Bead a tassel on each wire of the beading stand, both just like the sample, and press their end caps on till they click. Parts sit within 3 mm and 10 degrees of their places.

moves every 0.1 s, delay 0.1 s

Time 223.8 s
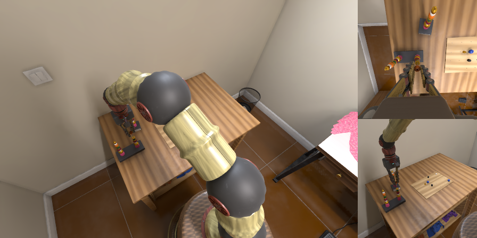C554 R432688371500600500584500554017e492556310

hold
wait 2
R501499499
R501500499
R501502499
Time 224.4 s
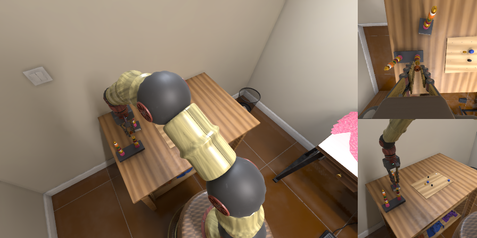C554 R432688371500600500584500554017e492556310

R501503499
R502504499
R502504499
R501504499
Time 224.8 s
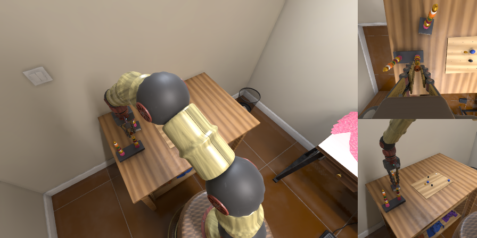C554 R432690371500600500584500554017e491557310

R501502499
R501500499
hold
hold
hold
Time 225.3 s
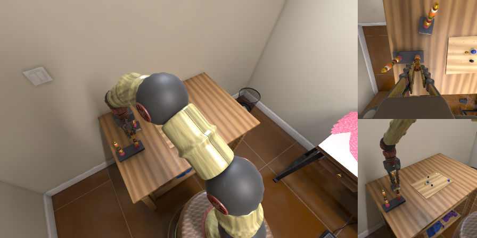C554 R432691371500600500584500554017e491558311

R501503499
R501509499
R501513499
R501513500
R501510499
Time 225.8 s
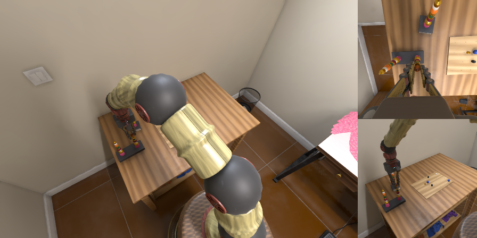C554 R432695371500600500584500554017e490560312

R501506499500500500513
hold
hold
hold
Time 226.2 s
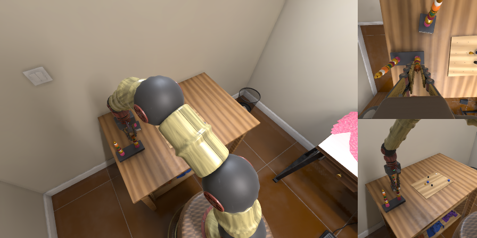C554 R432699371501600500584500554018e489562313

hold
hold
hold
hold
R497495506
